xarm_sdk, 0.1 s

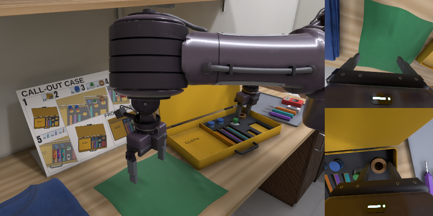R 418 -397 811, 15 -6 -99, -36 -93 0, 51. L 453 244 906, 0 0 -100, 0 -100 0, 110. Base. Camera 81 683 1365, 53 -72 -44, -80 -59 0
right.set_servo_cartesian([418.3, -397.3, 811.4, 179.9, -9.1, -21.0])
right.set_gripper_position(395)
left.set_servo_cartesian([452.7, 244.4, 905.6, 179.9, 0.2, 0.0])
left.set_gripper_position(850)
base.move(0.0, 0.0, 0.0)

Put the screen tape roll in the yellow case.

right.set_servo_cartesian([408.5, -404.8, 842.3, 179.9, -9.2, -21.1])
left.set_servo_cartesian([452.8, 244.4, 905.8, 179.9, 0.1, 0.0])
base.move(0.0, -0.1, 0.0)
